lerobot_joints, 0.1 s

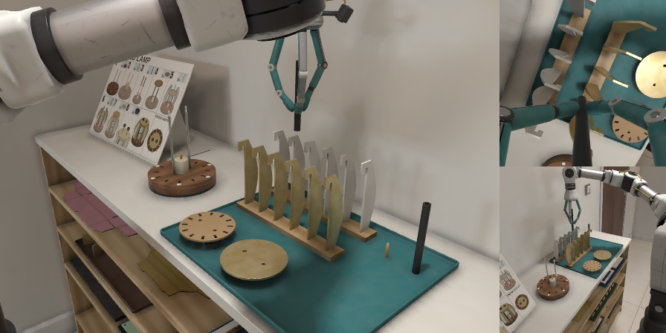R joints 111 35 -95 72 -78 100 41, 614 -164 255, 0 -1 -100, -100 6 -1, 8, tips 0 -11 199, 8 5 199, -9 5 199. Torso joints 340. Base. Camera 59 -779 478, 54 75 -39, 81 -58 -1
{"j1.pos": 110.8, "j2.pos": 34.8, "j3.pos": -94.7, "j4.pos": 71.7, "j5.pos": -78.5, "j6.pos": 100.2, "j7.pos": 40.8, "grip.pos": 4, "thumb_x.pos": 0.0, "thumb_y.pos": -11.0, "thumb_z.pos": 199.0, "index_x.pos": 8.3, "index_y.pos": 4.9, "index_z.pos": 199.3, "middle_x.pos": -8.9, "middle_y.pos": 5.0, "middle_z.pos": 199.1, "t1.pos": 339.9, "forward.pos": 0.0, "left.pos": 0.0, "turn_left.pos": 0.0}

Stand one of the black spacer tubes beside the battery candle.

{"j1.pos": 110.8, "j2.pos": 28.0, "j3.pos": -93.3, "j4.pos": 72.6, "j5.pos": -76.7, "j6.pos": 100.0, "j7.pos": 47.4, "grip.pos": 0, "thumb_x.pos": 0.0, "thumb_y.pos": -3.7, "thumb_z.pos": 196.9, "index_x.pos": -1.8, "index_y.pos": -0.4, "index_z.pos": 195.4, "middle_x.pos": 1.2, "middle_y.pos": -1.6, "middle_z.pos": 194.6, "t1.pos": 339.8, "forward.pos": 0.0, "left.pos": -0.1, "turn_left.pos": 0.0}
